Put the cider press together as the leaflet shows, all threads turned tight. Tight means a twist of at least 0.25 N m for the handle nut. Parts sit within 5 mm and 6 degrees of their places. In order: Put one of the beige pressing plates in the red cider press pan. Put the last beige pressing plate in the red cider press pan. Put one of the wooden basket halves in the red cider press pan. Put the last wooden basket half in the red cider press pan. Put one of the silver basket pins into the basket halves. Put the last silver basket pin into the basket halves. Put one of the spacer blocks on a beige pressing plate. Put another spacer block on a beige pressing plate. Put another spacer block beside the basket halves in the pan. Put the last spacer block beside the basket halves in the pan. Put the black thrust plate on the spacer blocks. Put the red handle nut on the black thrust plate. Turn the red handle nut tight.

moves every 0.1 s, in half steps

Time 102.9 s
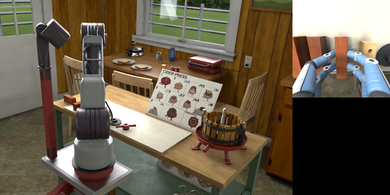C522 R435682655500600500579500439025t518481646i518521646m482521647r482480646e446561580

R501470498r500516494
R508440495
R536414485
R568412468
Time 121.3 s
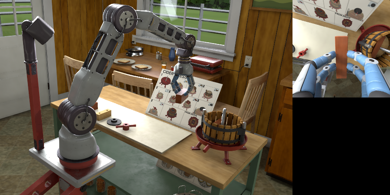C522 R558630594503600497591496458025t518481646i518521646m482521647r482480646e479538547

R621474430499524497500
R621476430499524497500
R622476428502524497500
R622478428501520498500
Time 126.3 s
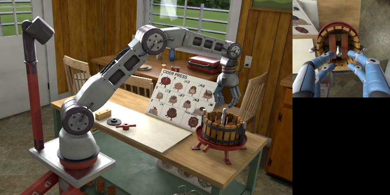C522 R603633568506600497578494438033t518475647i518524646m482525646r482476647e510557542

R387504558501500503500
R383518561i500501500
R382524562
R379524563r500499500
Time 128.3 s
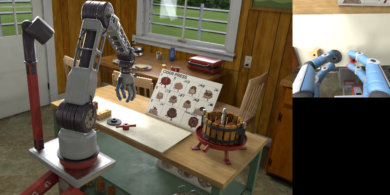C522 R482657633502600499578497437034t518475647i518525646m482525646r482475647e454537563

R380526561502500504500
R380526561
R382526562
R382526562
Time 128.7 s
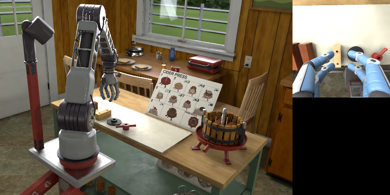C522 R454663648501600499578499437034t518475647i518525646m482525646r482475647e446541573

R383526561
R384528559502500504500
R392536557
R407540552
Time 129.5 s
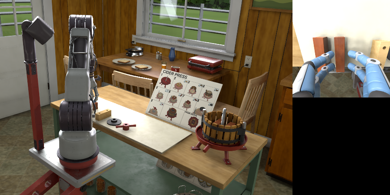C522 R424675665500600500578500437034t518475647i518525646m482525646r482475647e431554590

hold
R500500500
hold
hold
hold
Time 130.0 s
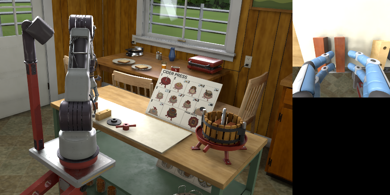C522 R424675665500600500578500437034t518475647i518525646m482525646r482475647e431554590

R497518501500502500500
R494534498
R494538498
R498524499
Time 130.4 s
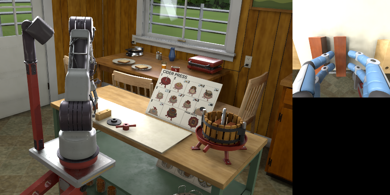C522 R423681664500600500577500436034t518475647i518525646m482525646r482475647e431557592

R500514500
R500506500
hold
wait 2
Rt500504500i500497500m500498501r500504500
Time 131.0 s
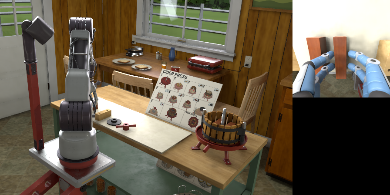C522 R423682664500600500577500437034t518475647i518525646m482525646r482475647e431557593

Rt500506500i500495500m500496501r500505500
Rt500503500m500496500r500505500
Rt500499500i500499500m500494500r500505500
Rt500503499i500498499m500498499r500502499
Rt500508497i500492497m500491497r500508497
Rt500512496i500485495m500485494r500515494
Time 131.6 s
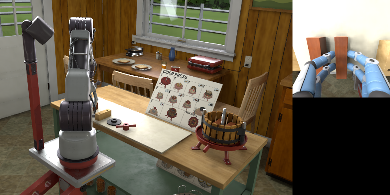C522 R423682664500600500577500437026t518480646i518522646m482521647r482479646e431557593

Rt500513496i500482494m500482494r500518494
hold
hold
Rr500516494
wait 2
R500474500
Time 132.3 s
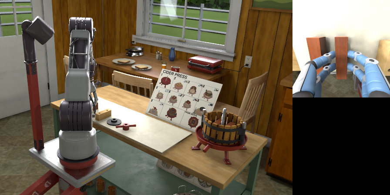C522 R423682664500600500577500437025t518481647i518521646m482521646r482480646e431557593

R507448497
R533430481500498500500
R566432464498494499500
R593440448500488500500
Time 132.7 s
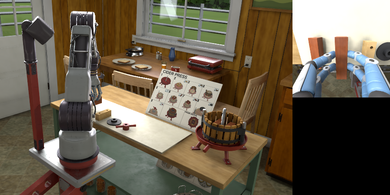C522 R432668659500600500579500439025t518481647i518521646m482521646r482480646e434550585

R605454439500482500500
R613464435500476500500
R613468435498470499500
R615470436499466497500
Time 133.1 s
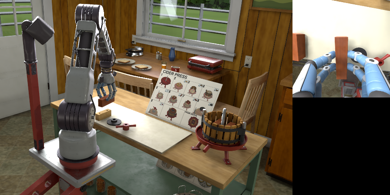C522 R455661646499600500589501454025t518481647i518521646m482521646r482480646e444541572

R615470436499464497500
R616470434498464499500
R616470434498466499500
R616468434500466500500
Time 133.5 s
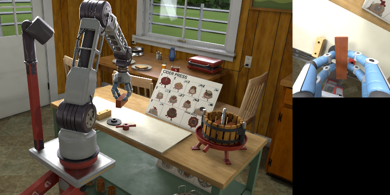C522 R479655632499600500598501478025t518481647i518521646m482521646r482480646e453536561

R615468436500464500500
R615470436499464497500
R613470435499464497500
R613470435498464499500
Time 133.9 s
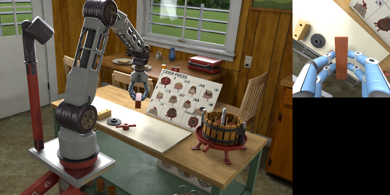C522 R502649618499600501600501504025t518481647i518521646m482521646r482480646e459534552

R615470436498464499500
R616468437499464497500
R616468434499464497500
R615468436498464499500
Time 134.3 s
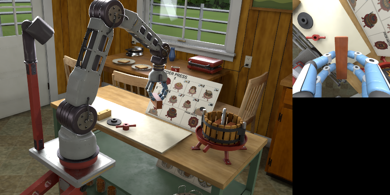C522 R526642604499600500596501529025t518481647i518521646m482521646r482480646e466534546

R615470436498464499500
R615470436498464499500
R615470436498464499500
R615470436498464499500
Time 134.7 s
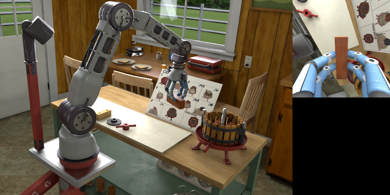C522 R549636591499600500585501552025t518481647i518521646m482521646r482480646e475536543

R615470436498464499500
R614470433498466499500
R615472436501468498500
R615482436501474498500
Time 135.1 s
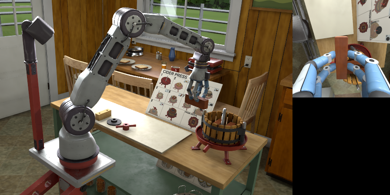C522 R573630577499600500570501571025t518481647i518521646m482521646r482480646e488541541

R615494438498480499500
R608510446498486499500
R596522454498492499500
R571522467
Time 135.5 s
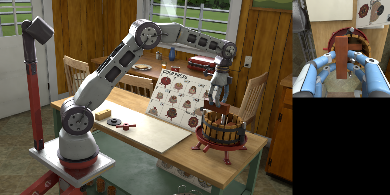C522 R594633566498600499564502577025t518481647i518521646m482521646r482480646e504551539

R546516480
R520506491
R507504497
hold
R500500500
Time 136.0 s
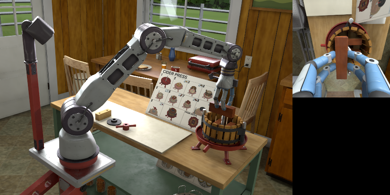C522 R598634564499600499564501577025t518481647i518521646m482521646r482480646e509555539

hold
hold
R503512502498498499500
R504526505498496499500
R502542504498496499500
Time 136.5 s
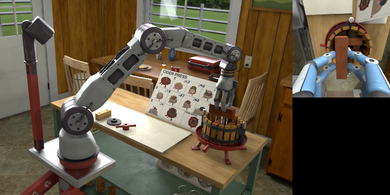C522 R599637564499600498563502578025t518481647i518521646m482521646r482480646e510556540

R500548500
R500556500
R500556500
R500544500
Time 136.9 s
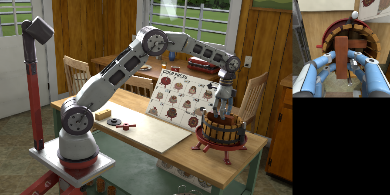C522 R599648564500600498562502578025t518481647i518521646m482521646r482480646e512558540

R500526500
R500512500
hold
hold
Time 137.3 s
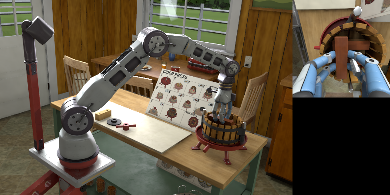C522 R599651564500600498562502578025t518481647i518521646m482521646r482480646e512559540

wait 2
Rt500506498i500491498m500491498r500508498
R500500500t500499500i500499500m500499500r500501500
Ri500501500m500501500r500499500
hold
Rt500499500i500501500m500501500r500500499
Rr500499500
Rt500497500i500503500m500503500r500497500
Rr500497500
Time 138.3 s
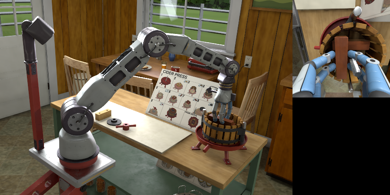C522 R599651564500600498562502578031t518478647i518524647m482524647r482477647e512559541

R500494500t500497500
R500470500i500501500m500500499
R499442502i500499500
R495422504
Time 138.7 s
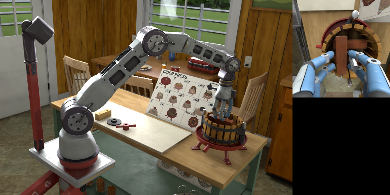C522 R599645564500600498562502578035t518475647i518526647m482525646r482475647e511557540

R485420509
R449440527500496500500
R415470548500492500500m500500501
R389498562500488500500
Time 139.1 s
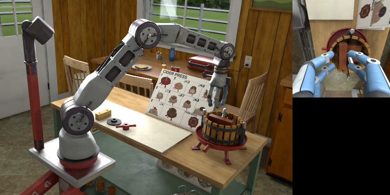C522 R589633570500600498560501580035t518475647i518525646m482525646r482475647e502550541

R381516567500482500500
R378524569500476500500
R378526569502470501500
R379526567501468503500
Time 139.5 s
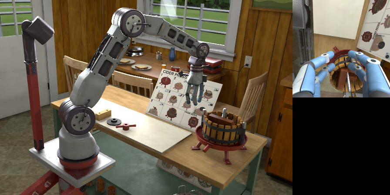C522 R568637582501600498549501587035t518475647i518525646m482525647r482475647e486541544

R380526568501466503500
R379526570502466501500
R378526569502466501500
R378526569502466501500
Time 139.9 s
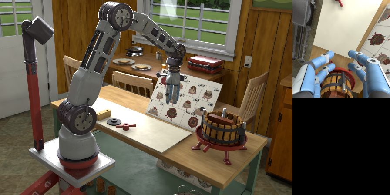C522 R540643599501600499524501597035t518475647i518525646m482525647r482475647e473536547

R380526568501466503500
R379526567501466503500
R379526567502466501500
R379526567502466501500
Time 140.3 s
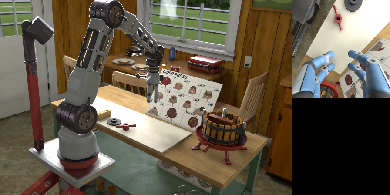C522 R515648613501600499499501600035t518475647i518525646m482525647r482475647e464535551

R379526567502466501500
R379526570501466503500
R378526569501466503500
R379526570501466503500
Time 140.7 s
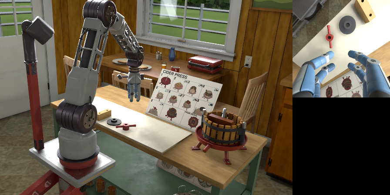C522 R490654627501600499475501597035t518475647i518525646m482525647r482475647e457536558

R379526567502466501500
R379526570502466501500
R378526569502466501500
R379526570501466503500
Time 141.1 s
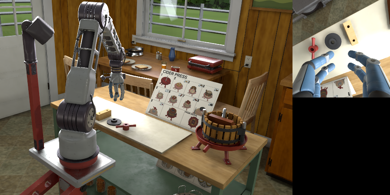C522 R468658640501600500455501589035t518475647i518525646m482525647r482475647e449539568

R379526567501466503500
R379526567501468503500
R379526567502470501500
R379528570502474501500
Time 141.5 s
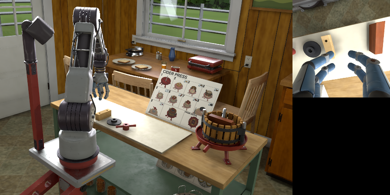C522 R440664656501600500433501574035t518475647i518525646m482525647r482475647e439546580

R382530569502480501500
R391536566501486503500
R405538560501492503500
R433534545
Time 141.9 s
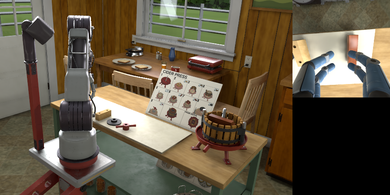C522 R417672670500600499425500566035t518475647i518525646m482525647r482475647e428557592

R459526531
R483514515
R494506506
hold
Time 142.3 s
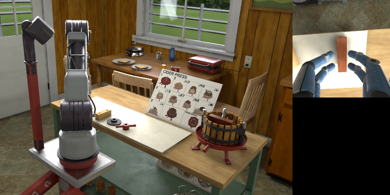C522 R412675674500600500425500566035t518475647i518525646m482525647r482475647e425561596

R500500500500498500500
R500500500
hold
hold
hold
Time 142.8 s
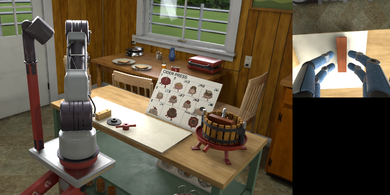C522 R412675674500600500425500566035t518475647i518525646m482525647r482475647e425561596

R501518503t500497500i500503500m500503500r500497500
R501534506m500504500
R501538506r500497500
R499524502
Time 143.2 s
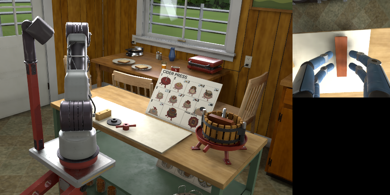C522 R412681675500600500425500566040t518472647i518528647m482528647r482472647e425564598

R500514500
hold
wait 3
R499500502500502500500t500504500i500497500m500495500r500503500
Rt500506500i500495500m500494500r500505500
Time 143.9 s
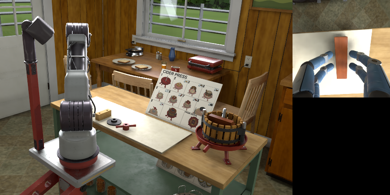C522 R412682675500600500425500566039t518473647i518528647m482528647r482472647e424565599

Rm500494500r500505500
Rt500506500i500495500m500494500r500505500
Rt500506500i500495500m500494500r500505500
Rt500501500i500495500m500497500r500505500
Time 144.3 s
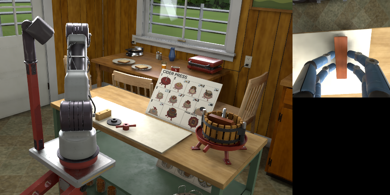C522 R412682675500600500425500566027t518479647i518522647m482522647r482478647e424565599

Ri500500499m500499499r500502500
Rt500507498i500493498m500491497r500506498
R500500500t500512496i500487496m500485495r500512496
Rt500514495i500482494m500480493r500517494
Rr500517494
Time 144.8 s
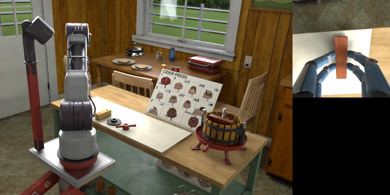C522 R412682675500600500425500566025t518480647i518521646m482520647r482479647e424565599

hold
R500494500m500482493
R501472498
R508446495
R537428483500502500500
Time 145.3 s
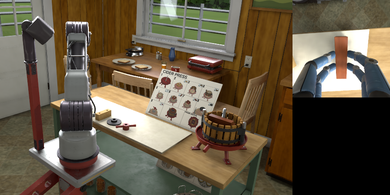C522 R412677675500600500425500566025t518480647i518521646m482520647r482479646e425562596

R571424467500506500500
R599430452500510500500
R613442446498514499500
R619452443498518499500
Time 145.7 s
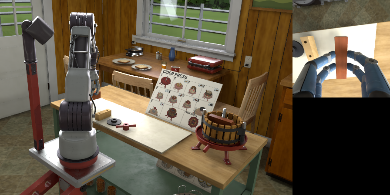C522 R430663666500600500430500571025t518480647i518521646m482520647r482479646e435550585

R620456442498524499500
R620456442500528500500
R621456444498530499500
R621454444498530499500
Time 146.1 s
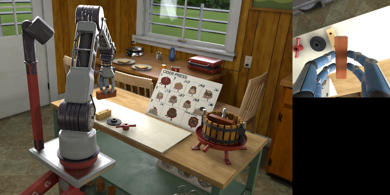C522 R455653654499600500444499583025t518480647i518521646m482520647r482479646e445542573

R621456444498530499500
R622456443498530499500
R621456444498530499500
R621456444498532499500
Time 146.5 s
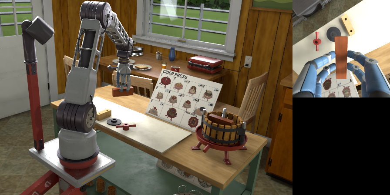C522 R480644642499600500463500593025t518480647i518521646m482520647r482479646e453537563

R621456444499532497500
R621456444499530497500
R621454444500530500500
R623456445500530500500
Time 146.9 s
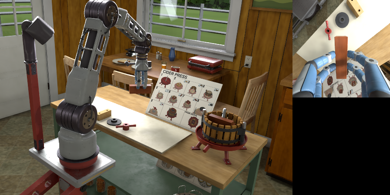C522 R502636631500600500482500598025t518480647i518521646m482520647r482479646e460535555

R621456444498530499500
R620456446498530499500
R622456447498530499500
R622456447498530499500
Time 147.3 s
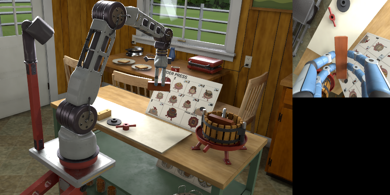C522 R530626618499600500507500600025t518480647i518521646m482520647r482479646e469536552

R622456447499532497500
R623458448501532498500
R623458448500530500500
R624460447498530499500
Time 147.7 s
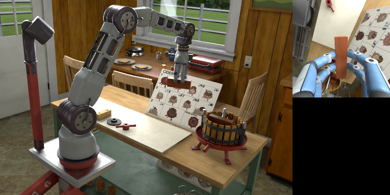C522 R555617607499600500529500596025t518480647i518521646m482520647r482479646e481540551

R623464445498530499500
R624470444500530500500
R625478442500530500500
R626490440498528499500
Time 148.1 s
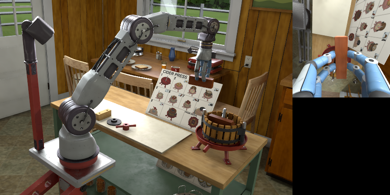C522 R581611595499600500549501587025t518480647i518521646m482520647r482479646e498550551

R623504438498526499500
R614532437499520497500
R599558438501516498500
R570584450500510500500
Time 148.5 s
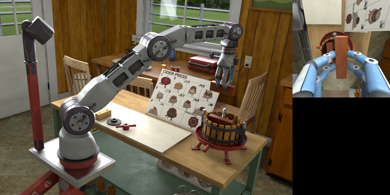C522 R604616582499600500562501579025t518480647i518521646m482520647r482479646e517567549

R539594461500506500500
R512578477499502497500
R501552487
R498524496
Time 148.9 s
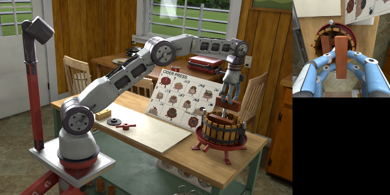C522 R609632576499600500564501577025t518480647i518521646m482520647r482479646e520569546

R498510499
hold
hold
hold
